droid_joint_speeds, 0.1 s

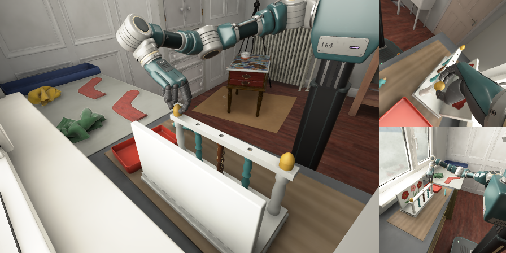R joints 70 38 -43 54 95 -106 -84, 607 -260 213, 1 1 -100, -16 99 1, 25, tips 15 28 124, 24 68 125, 6 68 125, -10 41 57, -22 41 52. Torso joints 712. Base. Camera 952 134 484, -59 -59 -55, -68 73 -5

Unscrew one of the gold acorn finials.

[0.01, -0.01, 0.00, -0.01, 0.00, 0.00, 0.00, 0.72, -0.001, -0.017, 0.000, 0.000, 0.000, 0.000, 0.000, 0.000, 0.000, 0.000, 0.000, 0.010, 0.001, -0.008, 0.028, 0.000, 0.000, 0.000, 0.00]
